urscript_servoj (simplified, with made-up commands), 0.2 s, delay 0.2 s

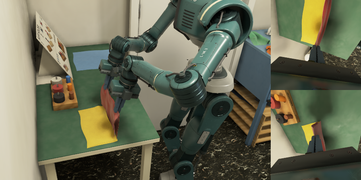R joints 33 1 -52 94 15 -100 -46, 450 29 909, 30 5 -95, -94 -18 -30, 2. L joints 65 52 -92 120 -132 76 -6, 414 199 910, 30 4 -95, -94 -17 -30, 2. Torso joints 488. Base. Camera 475 1065 1583, -12 -82 -55, -99 12 4
right: servoj([0.5766, 0.0145, -0.9031, 1.6338, 0.2592, -1.7465, -0.8102])
right: rq_move(251)
left: servoj([1.1260, 0.9031, -1.6033, 2.0862, -2.3119, 1.3329, -0.0965])
left: rq_move(251)
set_torso([0.488])
set_base([0.000, 0.000, 0.0000])

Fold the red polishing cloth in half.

right: servoj([0.5764, 0.0149, -0.9031, 1.6351, 0.2591, -1.7470, -0.8100])
right: rq_move(255)
left: servoj([1.1262, 0.9024, -1.6032, 2.0862, -2.3128, 1.3336, -0.0953])
left: rq_move(255)
